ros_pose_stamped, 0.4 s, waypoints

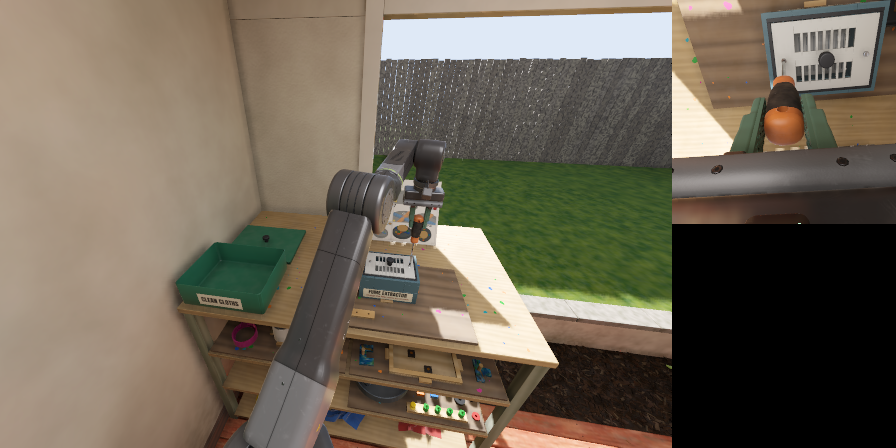R 444 -581 1147, 0 0 -100, 57 82 0, 31. Camera -88 -41 1577, 77 -37 -52, -43 -90 0
pose: {position: {x: 0.4440, y: -0.5812, z: 1.1469}, orientation: {x: 0.300, y: 0.954, z: 0.001, w: 0.002}}
gripper: {position: 0.0310}

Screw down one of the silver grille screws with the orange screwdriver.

pose: {position: {x: 0.4441, y: -0.5826, z: 1.1516}, orientation: {x: 0.040, y: 0.999, z: 0.002, w: 0.002}}
gripper: {position: 0.0213}
